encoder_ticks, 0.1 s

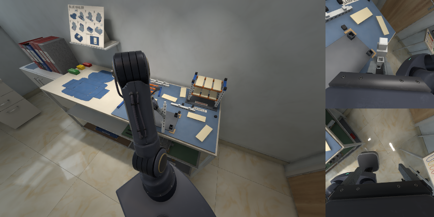R joints 11 3 18 82 -21 97 4, 390 -296 396, 0 0 -100, 0 -100 0, 110. L joints 30 13 -40 109 35 77 -105, 282 408 176, 35 -62 -70, -41 -78 48, 17. Torso joints 575. Base. Head 53 49. Camera 19 63 726, 40 52 -75, 80 -61 0
2174,2087,2251,2976,1808,3154,2099,110,2387,2191,1596,3287,2450,2929,854,17,575,0,0,2048,2648,2602

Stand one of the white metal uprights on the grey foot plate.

2175,2087,2251,2976,1808,3153,2098,110,2380,2159,1629,3293,2437,2919,706,0,575,0,0,2048,2646,2602
